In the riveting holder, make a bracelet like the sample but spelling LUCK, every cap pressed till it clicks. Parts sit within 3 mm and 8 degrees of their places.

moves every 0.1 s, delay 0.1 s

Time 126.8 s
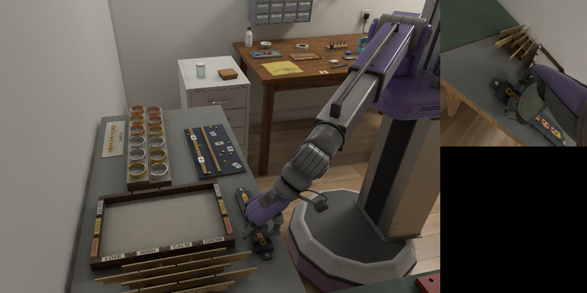C534 R524660385500600500405500469005t518530604i518565605m506535584r491531577l482532567e564605417

R501496501
R501494502
R502491505l500500501
R503492506
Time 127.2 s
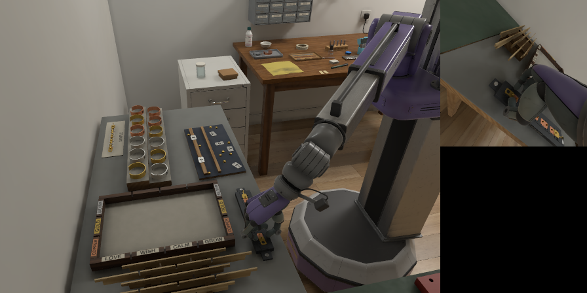C534 R524659385500600500405500469006t518530604i518566605m506536586r491532578l482532570e564604417

hold
hold
hold
R499494505500508500500t500498500i500501500
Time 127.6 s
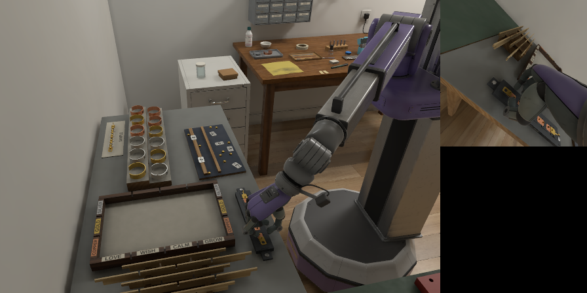C534 R525657386500600500405500469006t518530604i518566605m506536586r491532578l482532570e565603419

R498489511500516500500t499497500i499503500
R495486524500520500500
R492487537500521500500t500499500
R489491549500521500500
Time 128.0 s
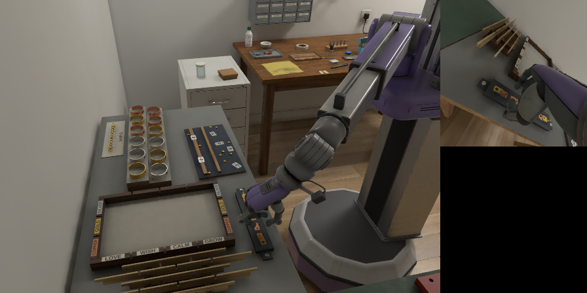C534 R523654392500600500401500489010t517527604i517568605m506536587r491532578l482532570e565600419

R487495555500521500500
R486498559501521500500
R486498560501521500500
R486499561501521500500
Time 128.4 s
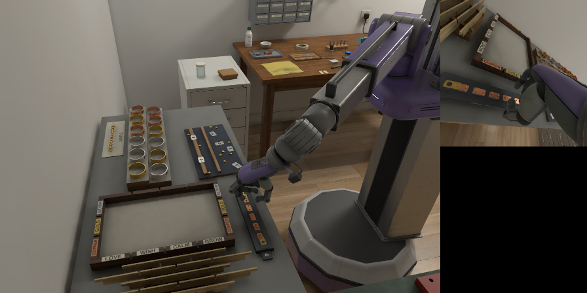C534 R518652413500600500401500517010t517527604i517568605m506536587r491532578l482532570e563598430

R486499561501521500500
R487499560501520500500
R486499560500521501500
R486499561500521501500
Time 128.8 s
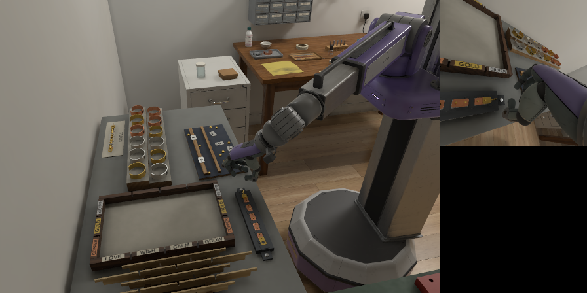C534 R513652436500600500410500544010t517527604i517568605m506536587r491532578l482532570e558598444

R486499561501521500500
R486499561501521500500
R486500560501521500500
R486500560501521500500
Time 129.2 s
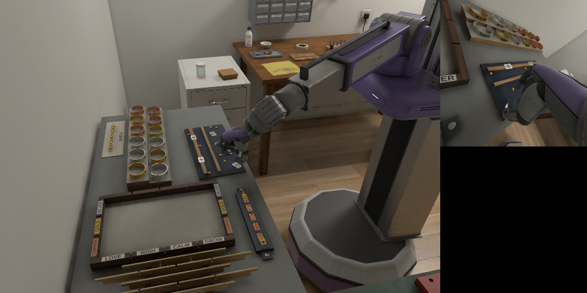C534 R508652459499600500426500567010t517527604i517568605m506536587r491532578l482532570e552598458

R486501560501521500500
R487505557501521500500
R489509551501521500500
R492512538501521500500
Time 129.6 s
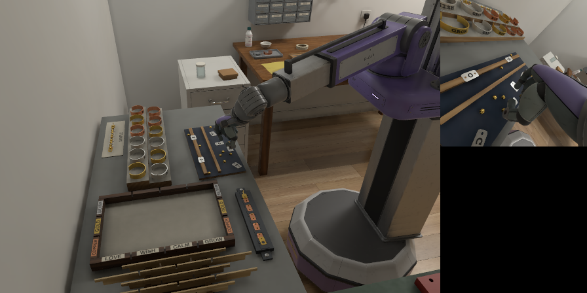C534 R502653482499600500447499585010t517527604i517568605m506536587r491532578l482532570e543599471

R495512525500519500500
R497510514500513500500
R498506507
R500503502
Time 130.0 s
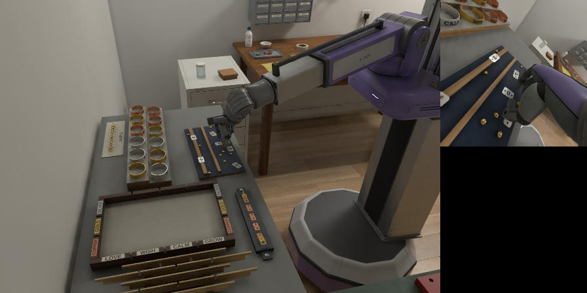C534 R500658491499600501467499594010t517527604i517568605m506536587r491532578l482532570e536603477

hold
hold
hold
R498503503
R496508504
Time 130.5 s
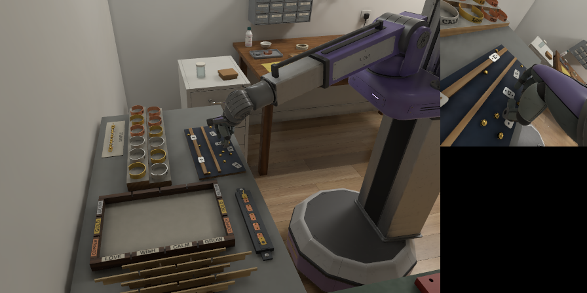C534 R500658491499600501467499595010t517527604i517568605m506536587r491532578l482532570e535604477

R497509503
R499506502
hold
hold
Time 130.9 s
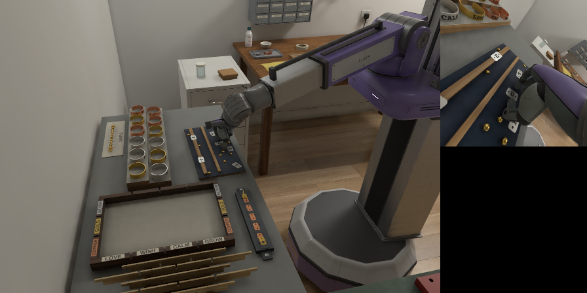C534 R499661492499600501467499594010t517527604i518568604m506536587r491532578l482532570e534606477

R500501500
Rt500499500i500501501
Ri500501502
Rt500504500i500498501
Rt500505500i500496500
hold
Rt500503500i500496500
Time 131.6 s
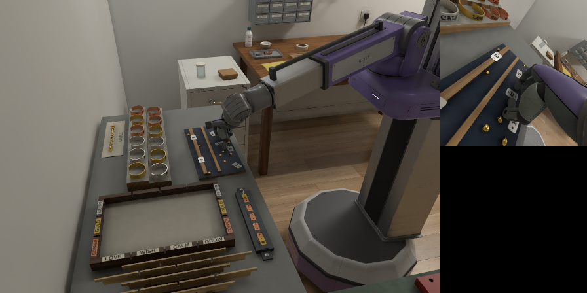C534 R499661492499600501467498595007t517530604i518567605m506536587r491532578l482532570e534606477

Ri500496500
Ri500496500
Rt500502500i500496500
Rt500503500i500496500
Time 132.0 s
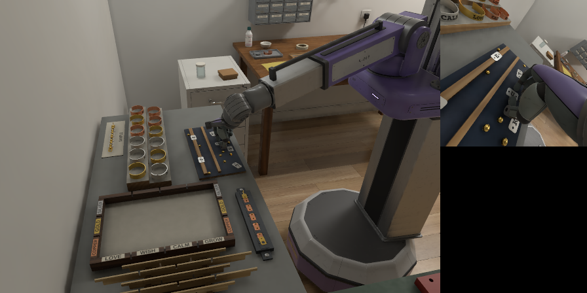C534 R499661492499600501467499594001t517533604i518562604m506536586r491532578l482532570e534606477

Rt500503500i500496500
Rt500499500i500499500
Rt501502498i501497498m500499498r500499498l501500499
Rt501504497i501496497m501498496r500499496l502499496
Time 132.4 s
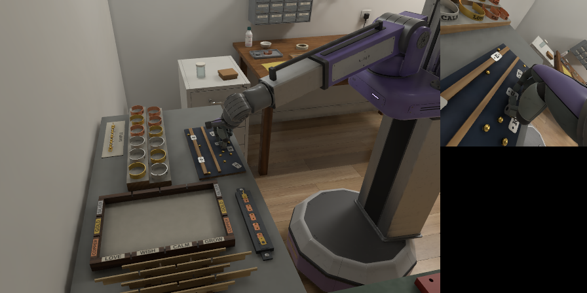C534 R499661492499600501467499594000t517534604i519560604m506536586r491532578l482532570e534606477

Ri501496498
R500499500t500504498i501495498m500498496r500499496l502499496
R500498501m500498496r500499496l502500496
R500496501m500498496r500499496l501500496
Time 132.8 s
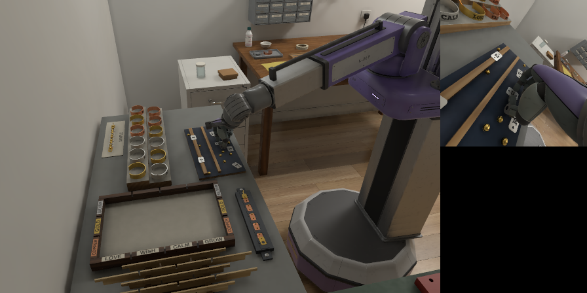C534 R499661491499600501467499594000t518534604i519561604m507534582r492530575l483531566e534606477

R501492501m500499496r500499496l501499496
R501488501m500499496r500499496l500499496
R501489501m500499496r500499496
R501493501m500499496r500499496
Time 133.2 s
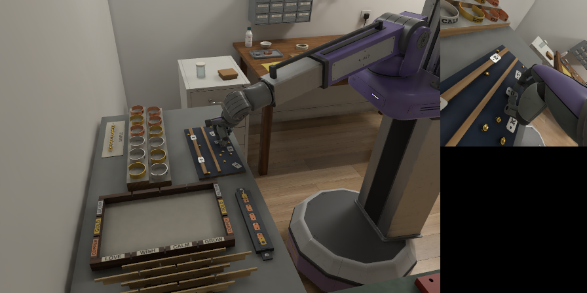C534 R499659491499600501467499594000t518534604i519561604m507532577r492529570l484530561e534604477

Rm500500496r500499496l501501498
hold
hold
R501494497500492500500i500495498m500501498r500501497l500501500
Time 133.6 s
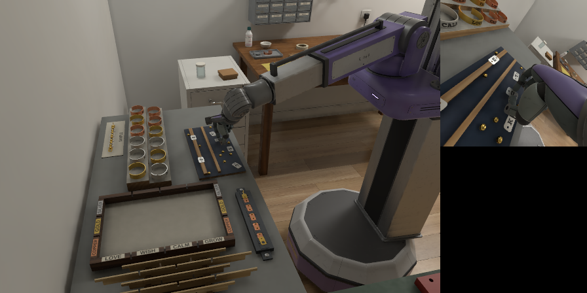C534 R499657491500600501467499594000t518534604i519561604m507532573r492528567l484530557e534603477

R503489491500484500500t499502498i500496498m500501499r500501498l500500501
R507486478500479500500m500501501l500500502
R510487466500479500500m500501503r499501500l500500504
R512491454500479500500i501496498m500500503r499501501
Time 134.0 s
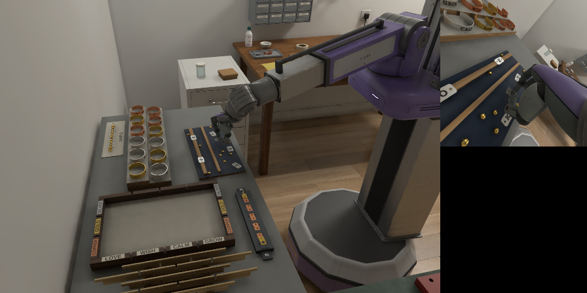C534 R500654487500600501452499588000t518535604i518561604m507533572r492529565l483531557e539600476

R513495447499479500500t500501499m500500503r500501501l500500504
R514497444499479500500m500500503r500500501
R515498443499479500500l501500503
R515499443499478500500t499501499m500501502r500500501
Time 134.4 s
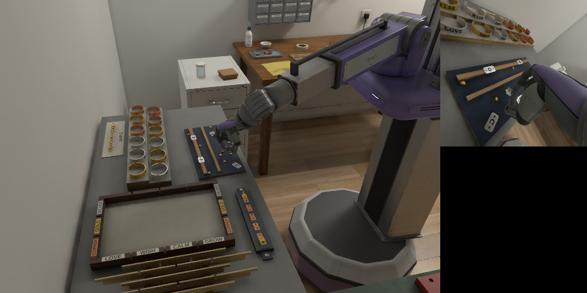C534 R505652468500600501429499570000t518534604i519561604m507533575r492530568l483531560e548598465

R515499444499478500500
R515499443499478500500l500501502
R515499443499479500500m500500501
R514500443499479500500
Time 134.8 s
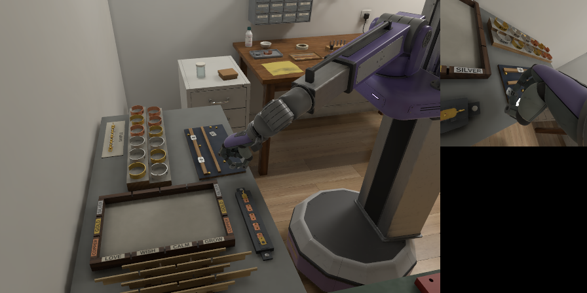C534 R510652445499600501412499547000t518534604i519561604m507534577r492530570l483531562e556598451

R514499443499479499500
R514499443499479499500
R514500444499478500500
R514503447499478500500
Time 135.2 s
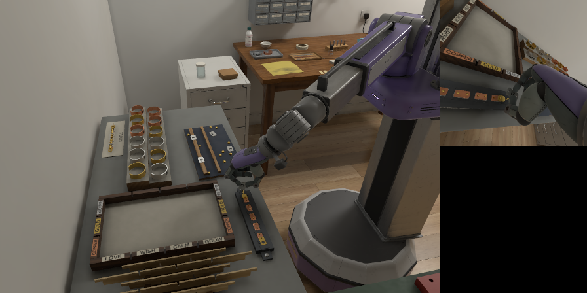C534 R516652422500600501402500520000t517534604i519561604m507533578r492530570l482531563e561598438

R513506452499479500500
R509508464499479499500
R506510475499480499500
R503508488499487500500
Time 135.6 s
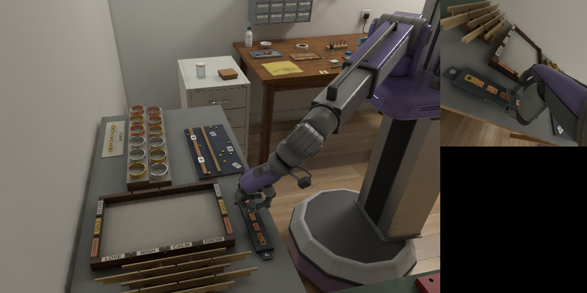C534 R521654403500600501400500491000t517534604i519561604m507533578r492530570l482531563e564600428

R501506496499494500500
R500503500
hold
hold
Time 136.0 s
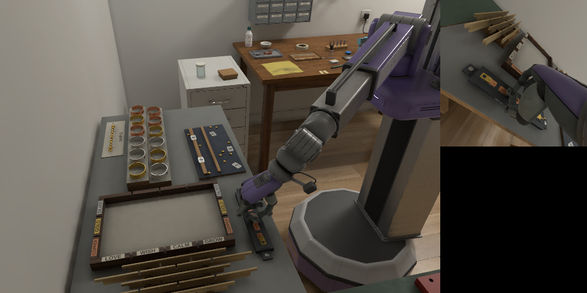C534 R521657399500600501402500479000t517534604i519561604m507533578r492530570l482531563e563602428

hold
R500500501
R500502501
R501503501
R501502501
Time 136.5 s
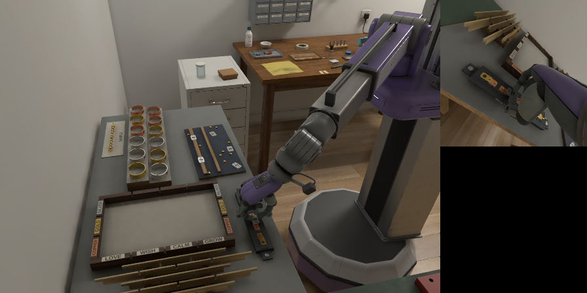C534 R521658399500600500402500479000t517534604i519561604m507533578r492530570l482531563e563603428

R500502501
R500502501
hold
hold
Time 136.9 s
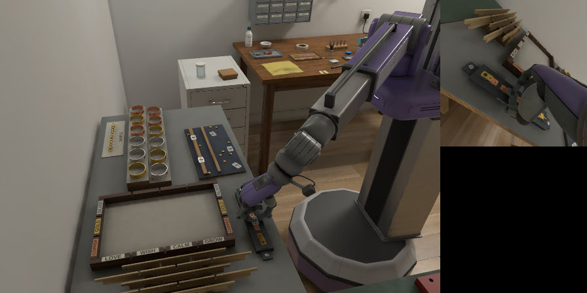C534 R521659399500600500402500479000t517534604i519561604m507533578r492530570l482531563e563604428

hold
Ri500498499
Rt500500501i500499500r500500501
Rt500499500i500501500r500500501
Rr500500499
Rt500498499i500503500m500500501r499500500l500500501
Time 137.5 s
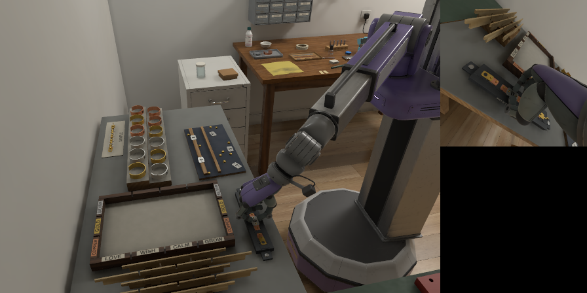C534 R521659399500600500402500479000t517534605i519561604m507533578r492530571l483531563e563604428

Rt500495501i499505501m500501503r499501503l500500504
Rt500493501i499506501m500502507
Rt500495501r500501503l500500504
Rt500498499r500501503l500501504
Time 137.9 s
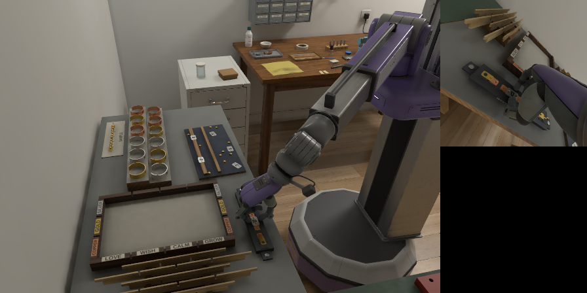C534 R521659399500600500402500479006t517529605i518566605m507534581r491530573l482531566e563604428

Rm499501503
Rr500500502
R500497501r500500502l500501502
R500495501r500500501
R500493501
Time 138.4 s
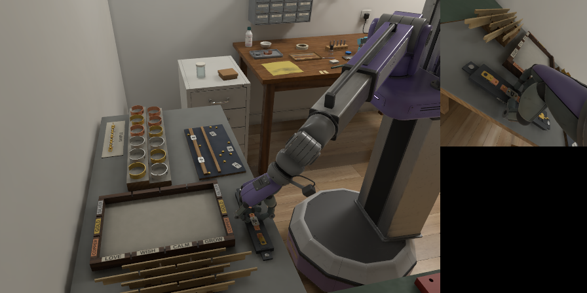C534 R521659399500600500402500479010t518527604i518568605m506536586r491531577l482532569e563604428

R500490507
R498485516
R496483531
R494486545
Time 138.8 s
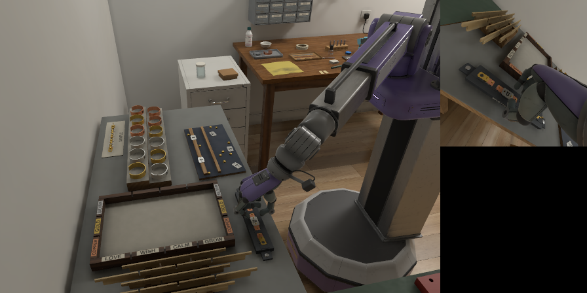C534 R521656402500600500402500479010t518527604i518568605m506536586r491531578l481533570e563601431

R493491554
R492495558
R491498557
R491499558500501501500
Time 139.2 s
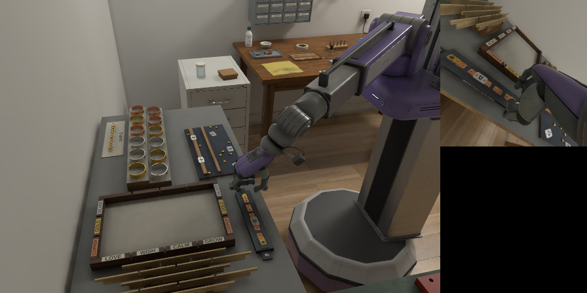C534 R518652421500600500402500479010t518527604i518568605m506536586r491531578l481533570e562598448

R491499558
R492499559
R492500558500500500500
R492500557
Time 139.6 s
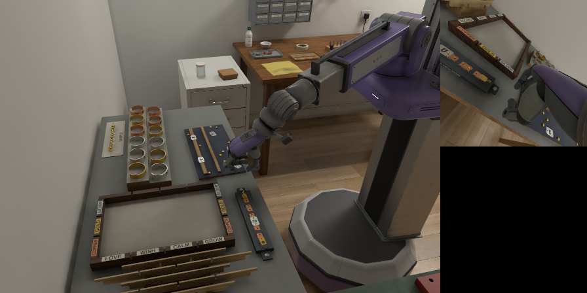C534 R515652443499600500402499479010t517527604i518568605m506536586r491531578l481533570e561598468

R491499558
R491499558
R492502555
R492507553
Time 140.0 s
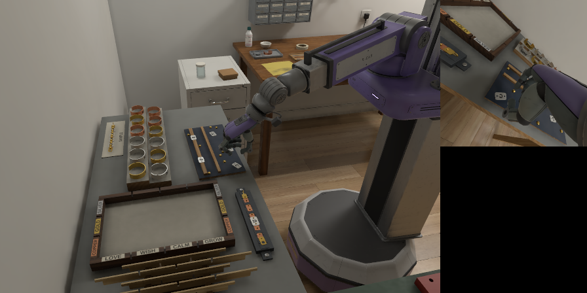C534 R511652466500600499402499479010t517527604i518568605m506536586r491531578l481533570e560597487

R494510544
R496512532
R498511519
R499508509
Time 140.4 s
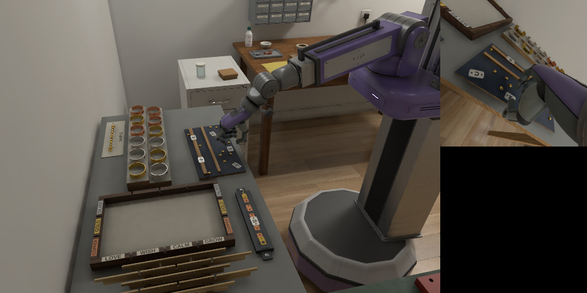C534 R509656483500600499402499479010t517527604i518568605m506536586r491531578l481533570e558600501

R500505504
hold
hold
R500499500500500501500
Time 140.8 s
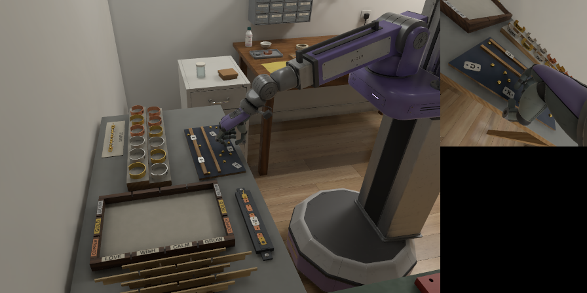C534 R508658485500600500402499479010t517527604i518568605m506536586r491531578l481533570e558602503

hold
hold
R499503499
R497508497500499500500
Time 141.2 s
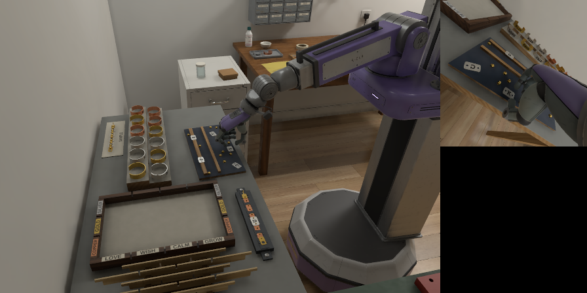C534 R508658485499600500402499479010t517527604i518568605m506536586r491531578l481533570e558603503

R497509497
R499506499500499500500
hold
hold
